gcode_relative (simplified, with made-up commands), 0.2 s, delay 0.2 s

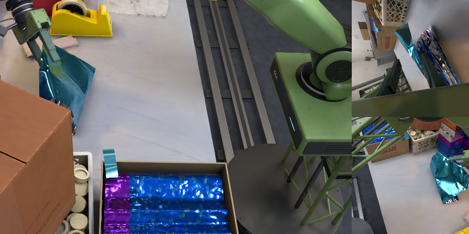R 859 -7 905, -46 67 -58, 56 -29 -78, 48. Base. Camera 731 987 1821, -16 -65 -74, -99 10 13

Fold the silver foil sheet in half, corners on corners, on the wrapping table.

G91 G1 X-3.8 Y-3.5 Z-1.7 A-4.0 B-2.0 C6.1 S47.6
